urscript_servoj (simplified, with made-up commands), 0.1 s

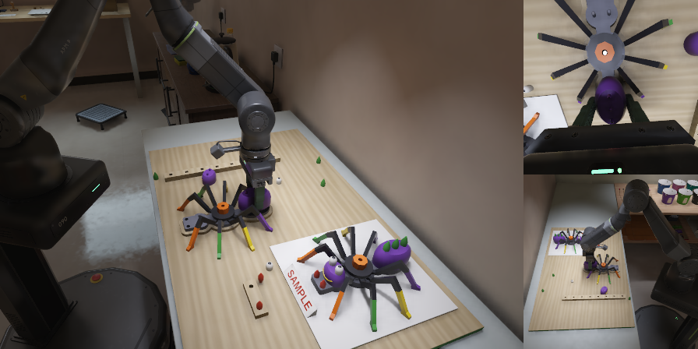R joints -18 53 84 0 43 -12, 580 102 865, 0 0 -100, -49 87 0, 53. Torso joints 503. Base. Camera 708 -548 1399, -14 81 -57, 98 19 2
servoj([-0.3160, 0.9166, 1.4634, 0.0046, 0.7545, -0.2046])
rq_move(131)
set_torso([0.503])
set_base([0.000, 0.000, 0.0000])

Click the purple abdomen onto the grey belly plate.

servoj([-0.3155, 0.9262, 1.4615, 0.0047, 0.7467, -0.2052])
rq_move(154)
